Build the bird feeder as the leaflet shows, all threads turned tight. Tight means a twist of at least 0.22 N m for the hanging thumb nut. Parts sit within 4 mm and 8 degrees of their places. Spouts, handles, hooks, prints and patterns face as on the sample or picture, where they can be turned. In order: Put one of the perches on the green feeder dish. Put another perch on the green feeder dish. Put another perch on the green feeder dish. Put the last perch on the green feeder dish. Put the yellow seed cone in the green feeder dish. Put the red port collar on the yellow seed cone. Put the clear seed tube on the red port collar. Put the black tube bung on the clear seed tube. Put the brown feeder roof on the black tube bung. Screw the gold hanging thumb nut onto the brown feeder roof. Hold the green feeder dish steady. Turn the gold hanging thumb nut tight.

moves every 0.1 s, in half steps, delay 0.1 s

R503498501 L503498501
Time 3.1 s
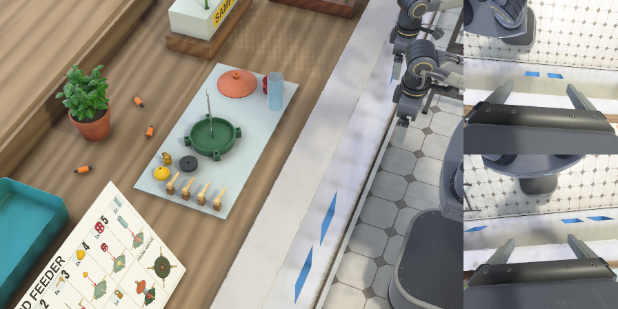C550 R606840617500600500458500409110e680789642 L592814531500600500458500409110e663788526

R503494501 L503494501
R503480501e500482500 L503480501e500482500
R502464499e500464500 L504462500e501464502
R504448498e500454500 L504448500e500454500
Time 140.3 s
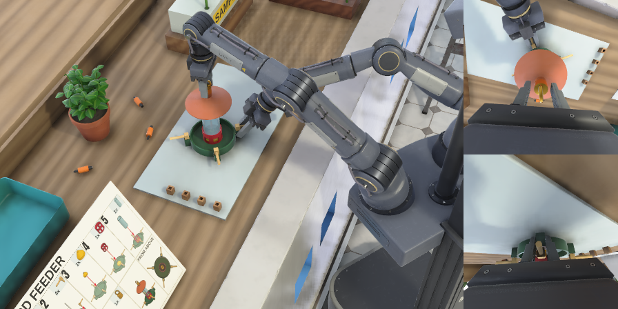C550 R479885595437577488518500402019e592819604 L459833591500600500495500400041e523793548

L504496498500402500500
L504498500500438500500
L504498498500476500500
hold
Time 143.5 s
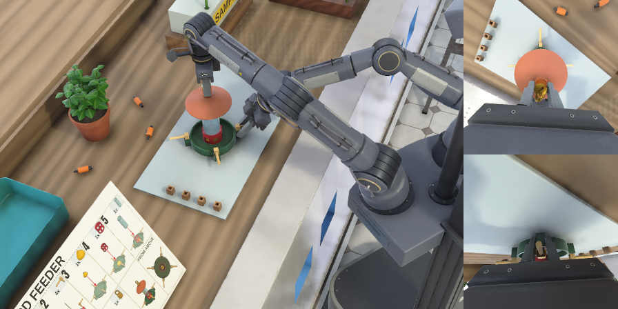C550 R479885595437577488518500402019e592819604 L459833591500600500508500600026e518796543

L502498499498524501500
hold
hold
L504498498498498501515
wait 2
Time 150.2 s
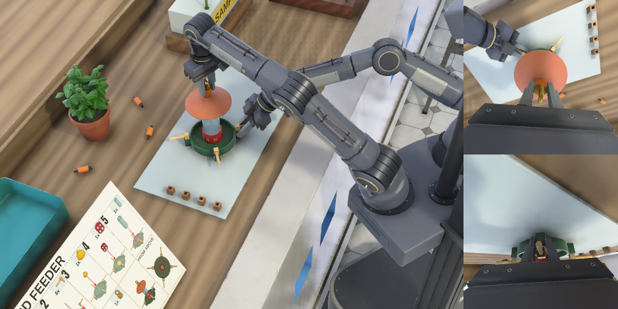C550 R479885595437577488518500402019e592819604 L459834591500600500413500450026e521794546

hold
hold
hold
hold
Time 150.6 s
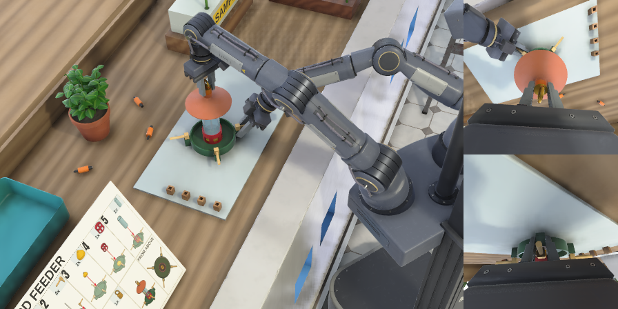C550 R479885595437577488518500402019e592819604 L459834591500600500427500432026e522793546

L504496498500514500500
L503494496500528500500
L503494496500524500500
hold
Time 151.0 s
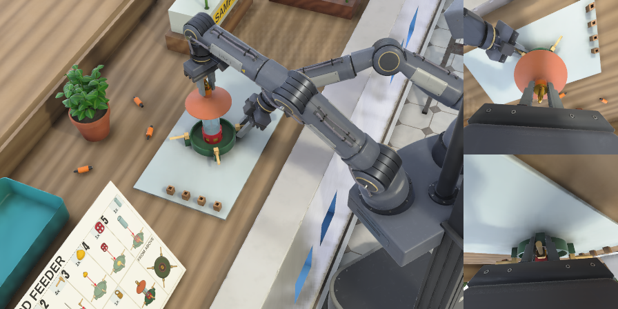C550 R479885595437577488518500402019e592818604 L459834591500600500422500438026e522794546

hold
L504498498500500500500
hold
hold
hold
L504498498
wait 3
R504498500500500500519 L504498498500500500515
hold
hold
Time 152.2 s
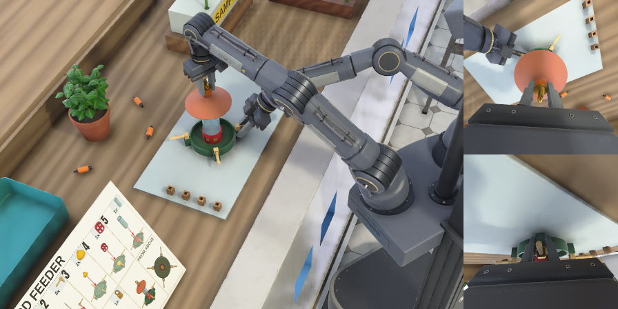C550 R479885595437577488518500402019e592819604 L459834591500600500419500441026e522794546

hold
hold
hold
hold
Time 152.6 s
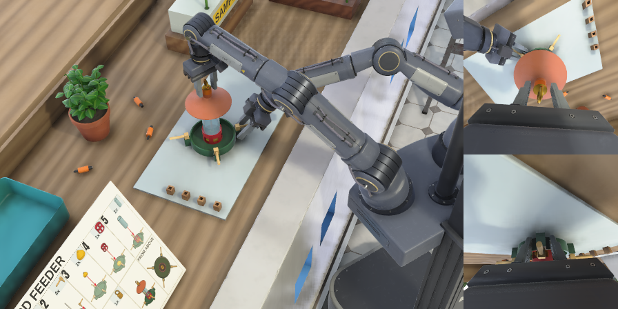C550 R479885595437577488518500402038e592818604 L459834591500600500419500441041e521794546

R509490500 L504490500501502502500
R519478501 L502476499503502505500
R534460504 L502454499506502511500
R547444507500500500540 L500436500507502517539
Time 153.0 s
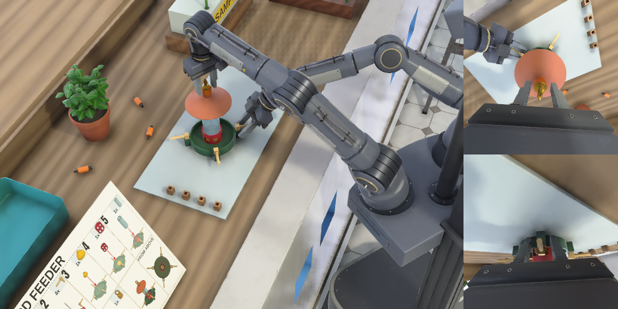C550 R481882595437577488518500402038e594816605 L459831591498600501419499442041e522793546

R564434509500500500540 L505432497508502519500
R579432512500500500540 L515436494509500518500
R592434515500500500540 L536450483507500512500
R595438517500500500540 L562468471
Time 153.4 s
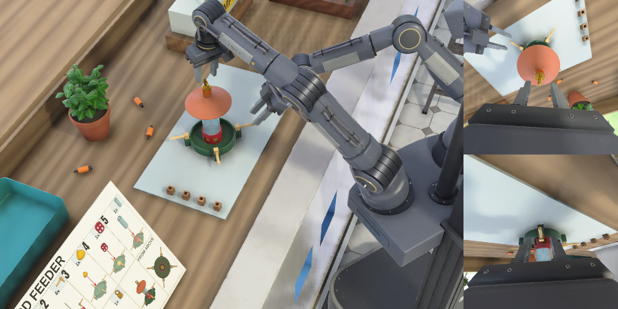C550 R495869598436576489518500402046e605802608 L460818590486599507419493442047e527788543

R597440516500500500526 L581480461501500502500
R597442516 L591484454
R582454513 L591484454
R555468509 L586484457
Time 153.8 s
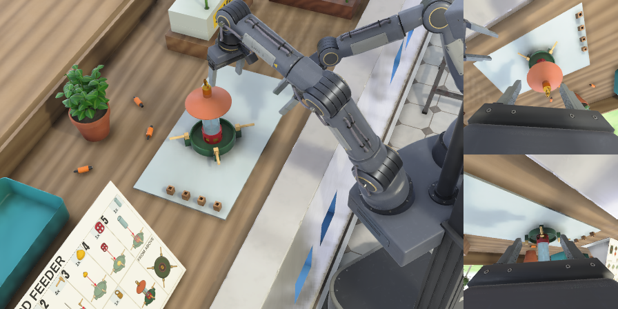C550 R514857601436576489518500402079e623787612 L476814582484598508419492442080e540779529

R530482505 L571488467
R513492502 L550490475
L527494488
hold
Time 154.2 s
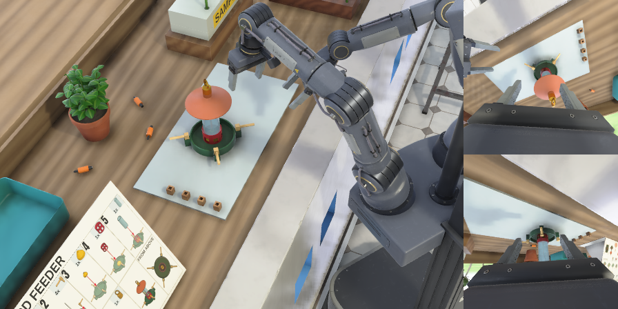C550 R519855602437576489518500402079e631784613 L489812576484598508419492442080e552775518

L506498499
R504498498
hold
hold
hold
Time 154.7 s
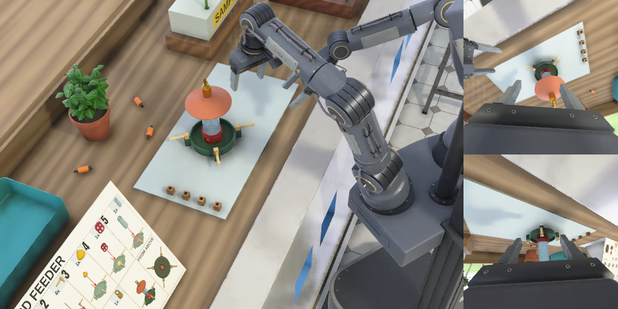C550 R519855602437577489518500402079e631784613 L490812576485598508419492442080e552775517

hold
hold
hold
hold
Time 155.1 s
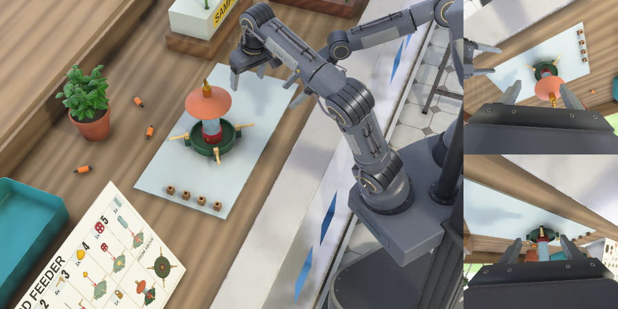C550 R519855602437577489518500402079e631784613 L489812576485598508419492442080e552775518

hold
hold
hold
hold
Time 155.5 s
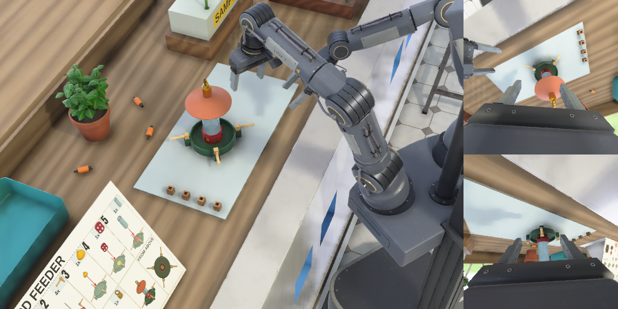C550 R519855602437577489518500402079e631784613 L489812576485598508419492442080e552775518

done
